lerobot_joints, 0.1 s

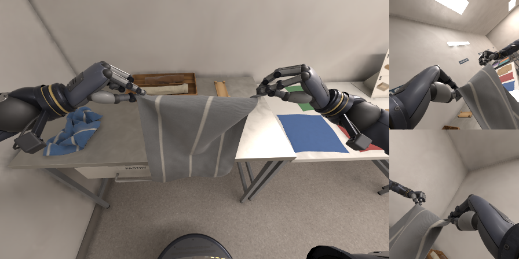R joints 6 82 -8 122 18 37 70, 437 -192 1222, 36 87 -34, 13 32 94, 0, tips 13 48 122, 23 49 125, 4 49 125, -13 47 122, -27 49 109. L joints 93 80 -89 132 1 11 93, 439 113 1222, 38 -73 -57, -26 51 -82, 0, tips 15 -38 126, 17 -51 126, 6 -45 62, -10 -43 56, -22 -42 51. Torso joints 728. Base. Head -3 49. Camera 128 -4 1437, 66 -3 -75, -5 -100 0
{"right_j1.pos": 6.0, "right_j2.pos": 81.9, "right_j3.pos": -8.5, "right_j4.pos": 122.1, "right_j5.pos": 17.8, "right_j6.pos": 36.7, "right_j7.pos": 70.1, "right_grip.pos": 0, "right_thumb_x.pos": 12.8, "right_thumb_y.pos": 48.1, "right_thumb_z.pos": 122.5, "right_index_x.pos": 22.6, "right_index_y.pos": 48.7, "right_index_z.pos": 125.2, "right_middle_x.pos": 3.9, "right_middle_y.pos": 49.5, "right_middle_z.pos": 125.4, "right_ring_x.pos": -12.7, "right_ring_y.pos": 47.2, "right_ring_z.pos": 121.9, "right_little_x.pos": -27.3, "right_little_y.pos": 49.2, "right_little_z.pos": 108.7, "left_j1.pos": 93.2, "left_j2.pos": 80.2, "left_j3.pos": -89.1, "left_j4.pos": 132.1, "left_j5.pos": 0.5, "left_j6.pos": 10.7, "left_j7.pos": 93.0, "left_grip.pos": 0, "left_thumb_x.pos": 15.2, "left_thumb_y.pos": -37.9, "left_thumb_z.pos": 125.5, "left_index_x.pos": 16.9, "left_index_y.pos": -51.2, "left_index_z.pos": 125.6, "left_middle_x.pos": 6.2, "left_middle_y.pos": -44.9, "left_middle_z.pos": 62.5, "left_ring_x.pos": -10.2, "left_ring_y.pos": -43.2, "left_ring_z.pos": 55.8, "left_little_x.pos": -21.8, "left_little_y.pos": -41.9, "left_little_z.pos": 50.9, "t1.pos": 728.2, "forward.pos": 0.0, "left.pos": 0.0, "turn_left.pos": 0.0, "pan.pos": -3.0, "tilt.pos": 48.8}

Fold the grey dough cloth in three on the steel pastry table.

{"right_j1.pos": 10.8, "right_j2.pos": 80.1, "right_j3.pos": -12.4, "right_j4.pos": 120.9, "right_j5.pos": 15.0, "right_j6.pos": 35.9, "right_j7.pos": 72.3, "right_grip.pos": 0, "right_thumb_x.pos": 18.5, "right_thumb_y.pos": 72.4, "right_thumb_z.pos": 110.3, "right_index_x.pos": 18.8, "right_index_y.pos": 32.3, "right_index_z.pos": 118.0, "right_middle_x.pos": 4.5, "right_middle_y.pos": 41.8, "right_middle_z.pos": 120.9, "right_ring_x.pos": -12.7, "right_ring_y.pos": 47.8, "right_ring_z.pos": 121.8, "right_little_x.pos": -27.3, "right_little_y.pos": 49.2, "right_little_z.pos": 108.7, "left_j1.pos": 94.2, "left_j2.pos": 79.0, "left_j3.pos": -90.3, "left_j4.pos": 130.5, "left_j5.pos": -0.6, "left_j6.pos": 11.2, "left_j7.pos": 93.9, "left_grip.pos": 0, "left_thumb_x.pos": 19.0, "left_thumb_y.pos": -71.6, "left_thumb_z.pos": 109.6, "left_index_x.pos": 22.6, "left_index_y.pos": -20.5, "left_index_z.pos": 108.9, "left_middle_x.pos": 6.2, "left_middle_y.pos": -44.9, "left_middle_z.pos": 62.4, "left_ring_x.pos": -10.3, "left_ring_y.pos": -43.5, "left_ring_z.pos": 55.6, "left_little_x.pos": -21.4, "left_little_y.pos": -41.9, "left_little_z.pos": 50.8, "t1.pos": 728.2, "forward.pos": 0.1, "left.pos": 0.0, "turn_left.pos": 0.0, "pan.pos": -3.0, "tilt.pos": 48.8}
